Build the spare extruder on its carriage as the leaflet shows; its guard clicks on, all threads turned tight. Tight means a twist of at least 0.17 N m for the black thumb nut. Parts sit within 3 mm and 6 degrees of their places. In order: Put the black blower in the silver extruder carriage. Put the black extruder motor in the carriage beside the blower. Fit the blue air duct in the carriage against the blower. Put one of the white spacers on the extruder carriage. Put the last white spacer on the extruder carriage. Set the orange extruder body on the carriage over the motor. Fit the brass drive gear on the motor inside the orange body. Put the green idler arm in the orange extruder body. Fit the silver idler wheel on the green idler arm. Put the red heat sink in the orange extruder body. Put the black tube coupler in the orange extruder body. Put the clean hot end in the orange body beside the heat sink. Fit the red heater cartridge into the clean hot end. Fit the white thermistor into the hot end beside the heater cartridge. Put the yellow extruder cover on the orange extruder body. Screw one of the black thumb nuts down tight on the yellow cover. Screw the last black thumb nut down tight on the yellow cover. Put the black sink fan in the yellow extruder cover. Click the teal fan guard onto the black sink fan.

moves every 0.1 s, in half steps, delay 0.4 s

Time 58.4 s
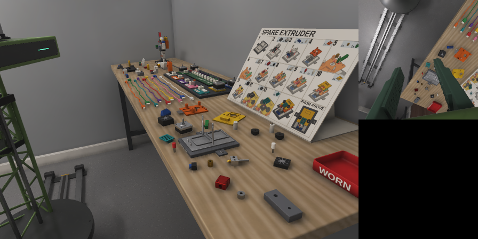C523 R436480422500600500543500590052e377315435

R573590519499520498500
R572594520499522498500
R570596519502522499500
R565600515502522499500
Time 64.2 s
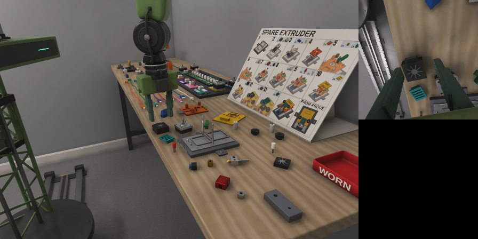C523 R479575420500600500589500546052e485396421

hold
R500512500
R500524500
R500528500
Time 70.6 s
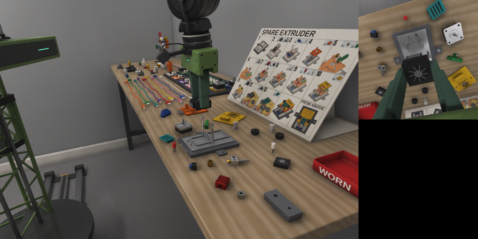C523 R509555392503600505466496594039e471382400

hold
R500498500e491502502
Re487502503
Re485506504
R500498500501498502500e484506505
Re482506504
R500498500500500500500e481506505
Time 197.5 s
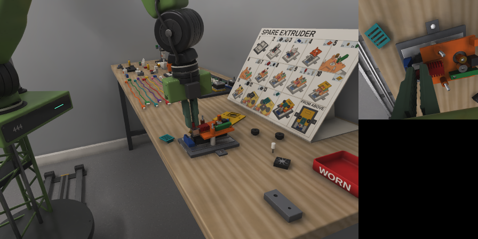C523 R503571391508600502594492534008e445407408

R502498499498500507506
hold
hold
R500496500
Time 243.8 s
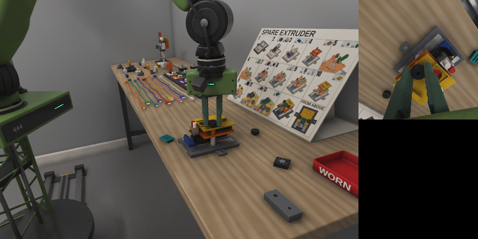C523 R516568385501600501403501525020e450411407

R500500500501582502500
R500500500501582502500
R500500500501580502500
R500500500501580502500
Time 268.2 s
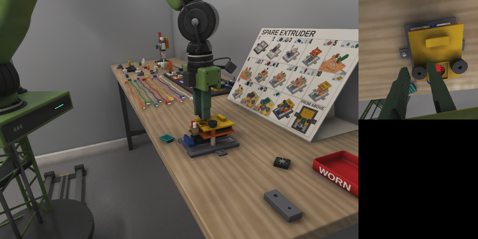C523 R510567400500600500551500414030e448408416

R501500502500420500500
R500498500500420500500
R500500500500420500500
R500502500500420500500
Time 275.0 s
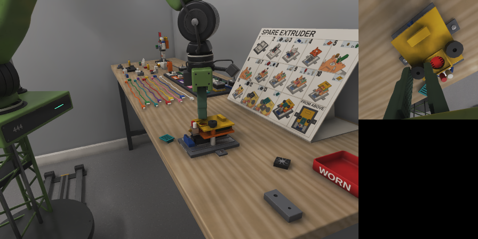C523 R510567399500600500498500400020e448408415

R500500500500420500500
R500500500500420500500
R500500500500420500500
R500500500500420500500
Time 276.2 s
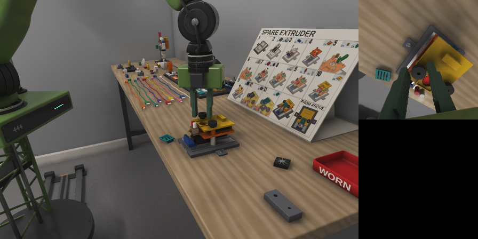C523 R510568400500600500597500475029e448408416

R500500500500420500500
R500500500501420502500
R500500500501420502500
R500500500500420500500
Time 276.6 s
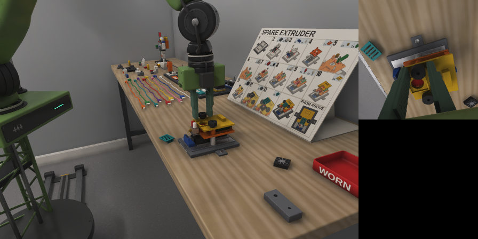C523 R510568399500600500593500536029e448408415

R500500500500420500500
R501500502500420500500
R500500500500420500500
R498498501500420500500
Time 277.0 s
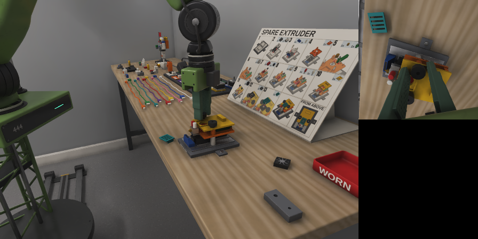C523 R510568399500600500555500583029e448408415

R500500500500420500500
R500500500500420500500
R500500500502420499500
R500500500502420499500
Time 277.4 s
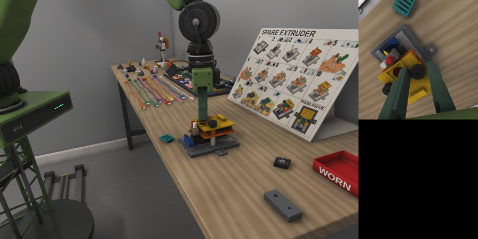C523 R510568400500600500497500600029e448408415

R500500500500420500500
R500500500500420500500
R500500500500420500500
R500500500500418500500
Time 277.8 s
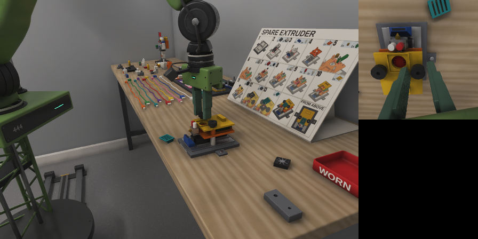C523 R510567400500600500439500580029e448408415

R500500500500418500500
R500500500499420498500
R500500500500420500500
R498500501500420500500
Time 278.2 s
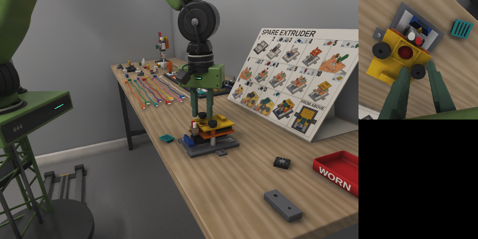C523 R510567400500600501405500530029e448408415

R500500500500440500484
R500500500500502500500
R500500500500558500500
R500500500500578500500
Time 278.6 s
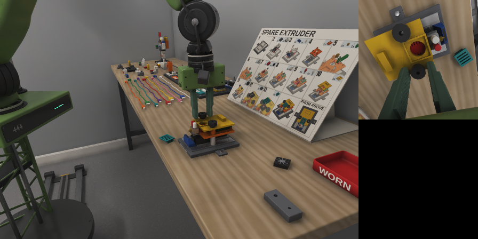C523 R510567400500600500405500468029e448408416

R500500500500582500500
R500500500500582500500
R500500500500580500500
R500500500500580500500
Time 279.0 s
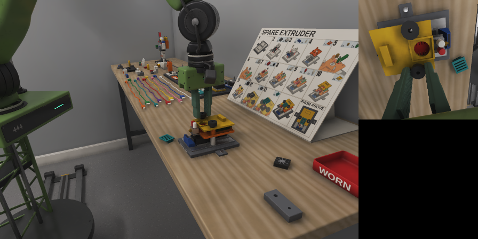C523 R510567400500600500407500464022e448408416

R500500500500580500500
R500500500500580500500
R500500500500580500500
R500500500500580500500
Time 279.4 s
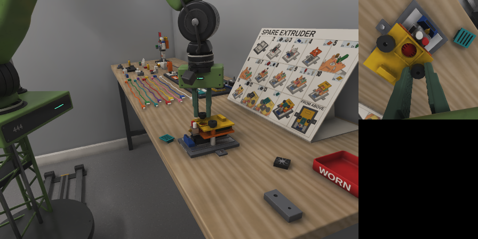C523 R510567400500600500403500525021e448408415

R500500500500582500500
R499500498500582500500
R499500498500580500500
R498500501500580500500
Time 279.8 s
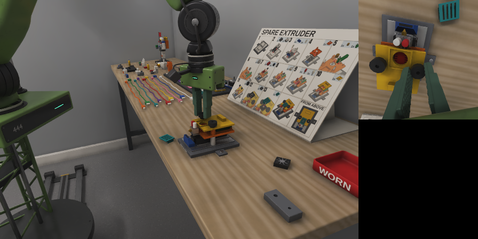C523 R511568400500600500436500577021e448408415

R498500501500580500500
R498500501501580502500
R498500501501580502500
R498500501500580500500
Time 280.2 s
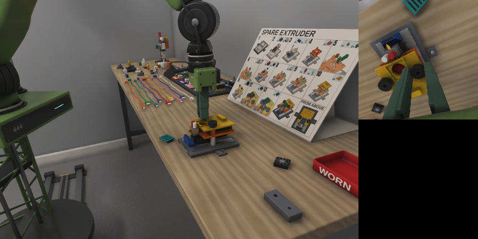C523 R511568399500600500493500600021e448408415

R498500501500580500500
R498500501500580500500
R498500501500580500500
R498500501501582502500
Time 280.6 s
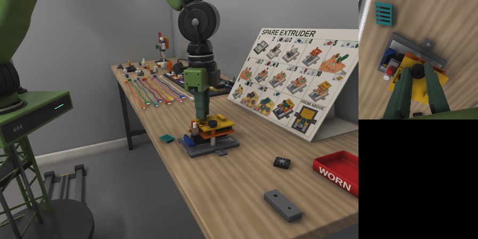C523 R511568399500600500552500586021e448408415

R498500501501582502500
R498500501500580500500
R498500501500580500500
R500500503500580500500
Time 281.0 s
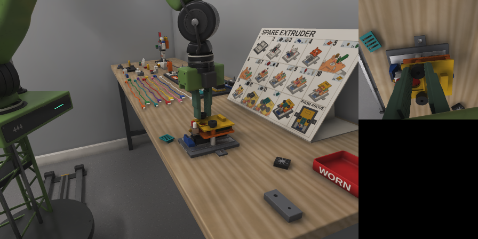C523 R511568399500600500592500540021e448408415

R500500503500580500500
R500500503500580500500
R500500503500580500500
R500500503501580502500
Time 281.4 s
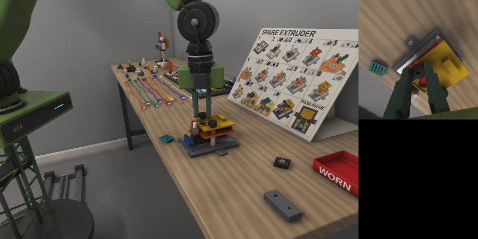C523 R510568399500600500598500479021e448408415

R501500502501580502500
R501500502500580500500
R501500502500582500500
R501500502500566500500
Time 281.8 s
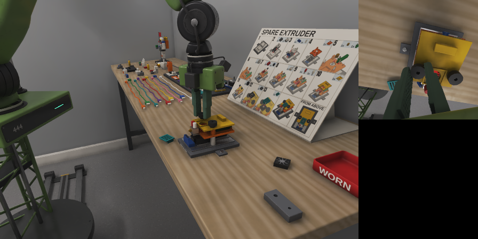C523 R510568399500600500567500426021e448408415

R501500502500532500500
hold
hold
R501500502500466500510
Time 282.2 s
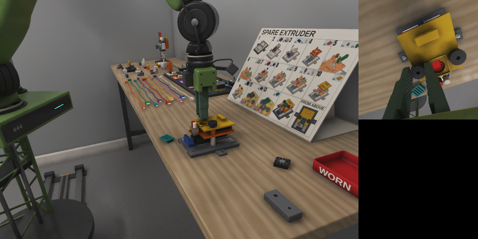C523 R510568399500600500512500401021e448408415

R501500502500430500508
R500500500500418500500
R500500500500418500500
R500500500500420500500
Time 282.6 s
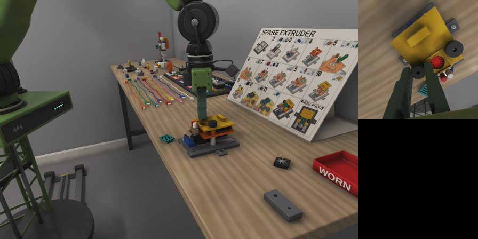C523 R510568399500600500497500400021e448408415

R500500500500420500500
R502500499500420500500
R502500499500420500500
R500500500500420500500
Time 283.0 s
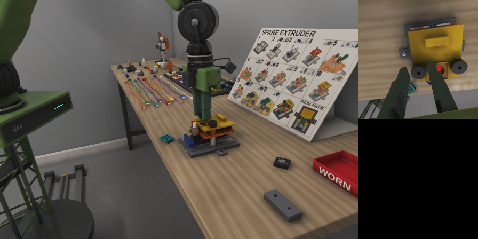C523 R510568400500600500552500414032e448408416

R500500500500420500500
R500500500501420502500
R500500500501420502500
R500500500500420500500
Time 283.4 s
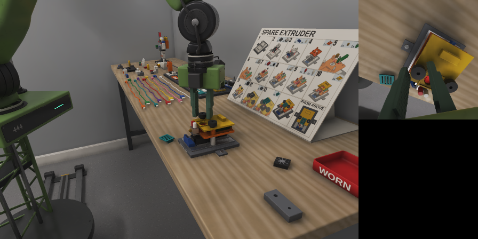C523 R510568400500600500592500460030e448408416

R500500500500420500500
R500500500500420500500
R500500500500418500500
R500500500500418500500
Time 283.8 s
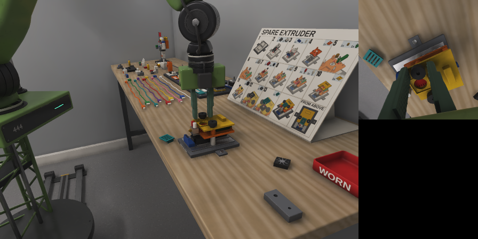C523 R510568399500600500598500521030e449408415

R500500500502420499500
R500500500502420499500
R500500500500420500500
R501500502500420500500
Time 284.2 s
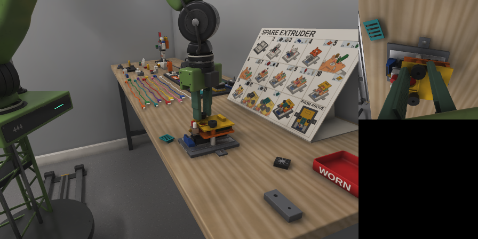C523 R510568400500600500567500574030e449408415

R500500500500420500500
R500500500500420500500
R500500500500420500500
R500500500500420500500
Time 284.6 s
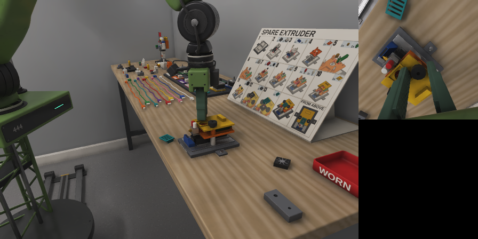C523 R510568400500600500512500599030e448408415

R500500500500420500500
R500500500500420500500
R500500500500420500500
R500500500499420498500
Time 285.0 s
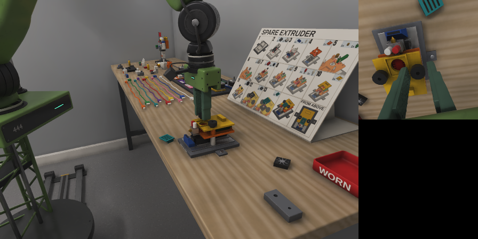C523 R510568400500600501452499588030e449408415

R500500500500420500500
R498500501500420500500
R500500500500420500500
R500498500500420500500
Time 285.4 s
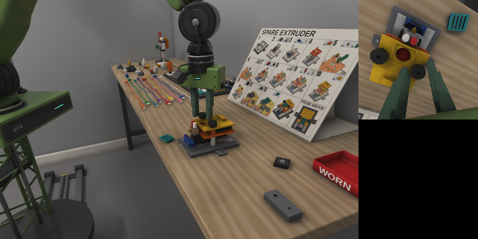C523 R510568400500600500410500544030e449408415

R500500500500420500500
R500500500500440500483
R500500500500500500500
R500500500500556500500
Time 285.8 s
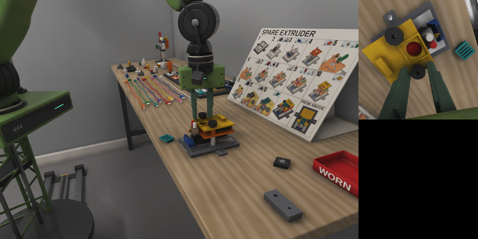C523 R510568400500600500401500484030e448408416

R500500500500578500500
R500500500500582500500
R500500500500582500500
R500500500500580500500
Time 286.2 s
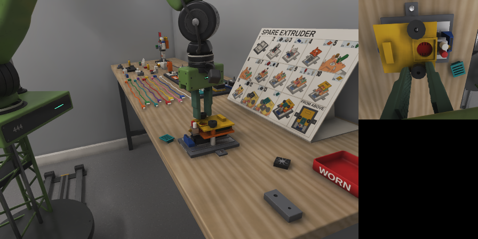C523 R510568400500600500413500451022e448408416

R500500500500580500500
R500500500500582500500
R500500500500580500500
R500500500500580500500
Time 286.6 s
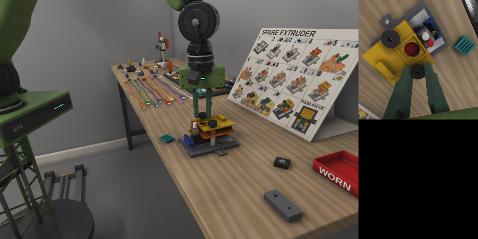C523 R510568400500600500401500510021e449408415

R500500500500580500500
R500500500500580500500
R500500500500580500500
R500500500500580500500
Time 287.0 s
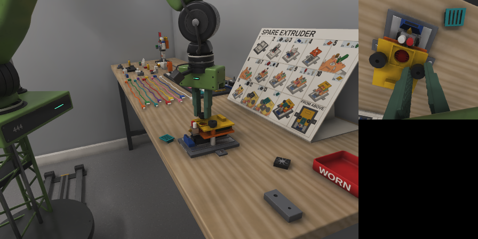C523 R511568400500600500425500566021e449408415

R500500500500580500500
R500500500500582500500
R500500500500582500500
R498500501500580500500
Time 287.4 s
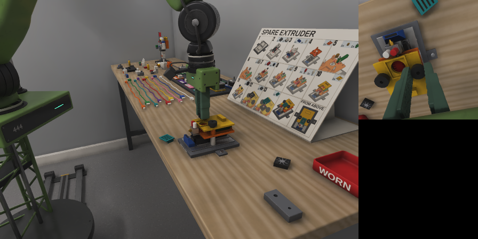C523 R511568400500600500477500597021e449408415

R498500501500580500500
R498500501500580500500
R498500501501580502500
R500500500501580502500
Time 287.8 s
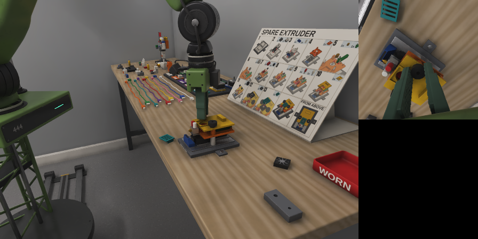C523 R511568399500600500538500592021e448408415

R500500500500580500500
R500500500500580500500
R500500500500580500500
R500500500500580500500
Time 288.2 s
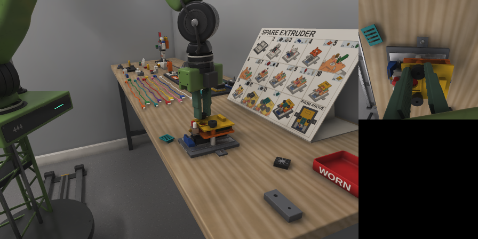C523 R510568400500600500585500553020e448408415

R500500500500580500500
R500500500498582501500
R499500498498582501500
R498500501500580500500
